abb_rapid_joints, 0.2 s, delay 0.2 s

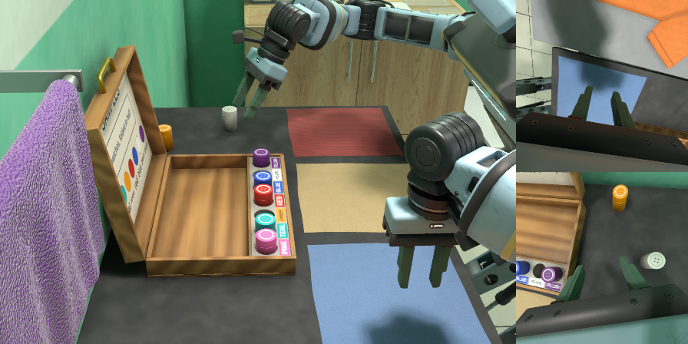R joints 116 49 -72 103 72 -77 32, 625 -226 109, 47 18 -86, 36 -93 0, 61. L joints 122 78 -70 129 -79 104 -37, 383 355 123, 0 0 -100, 100 1 0, 34. Torso joints 292. Base. Camera 623 975 680, -2 -85 -53, -100 2 0
T_ROB_R: MoveAbsJ [116.4,48.9,-72.2,102.8,71.7,-76.9,31.7], vmax, fine, tool0;
T_ROB_R: g_MoveTo 60.7;
T_ROB_L: MoveAbsJ [121.6,78.2,-70.0,129.3,-79.1,103.8,-36.8], vmax, fine, tool0;
T_ROB_L: g_MoveTo 33.6;
Set_torso [292.2];
Set_base [0.0,0.0,0.0];

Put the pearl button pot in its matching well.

T_ROB_R: MoveAbsJ [115.8,54.2,-73.4,101.8,68.1,-76.9,39.4], vmax, fine, tool0;
T_ROB_L: MoveAbsJ [121.7,78.2,-69.9,129.3,-79.0,103.9,-36.8], vmax, fine, tool0;
Set_base [0.0,-0.1,0.0];
